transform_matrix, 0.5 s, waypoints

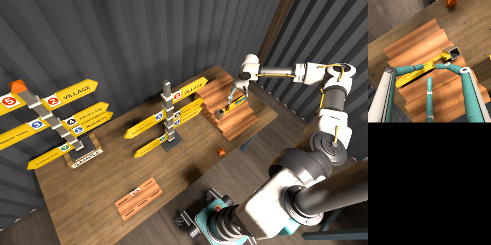R 508 -448 169, 0 7 -100, 86 51 4, 38, tips 0 -25 200, 22 12 200, -22 13 199. Base. Camera 102 274 1104, 41 -34 -84, -60 -80 3
matrix: -0.512 0.859 -0.001 0.508 0.857 0.510 0.074 -0.448 0.064 0.037 -0.997 0.169; gripper: 0.038; thumb: 0.000 -0.025 0.200; index: 0.022 0.012 0.200; middle: -0.022 0.013 0.199
base: 0.000 0.000 0.000

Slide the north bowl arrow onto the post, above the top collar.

matrix: -0.516 0.856 0.000 0.509 0.855 0.516 0.060 -0.449 0.051 0.030 -0.998 0.142; thumb: 0.000 -0.024 0.200; index: 0.020 0.012 0.200; middle: -0.022 0.013 0.200
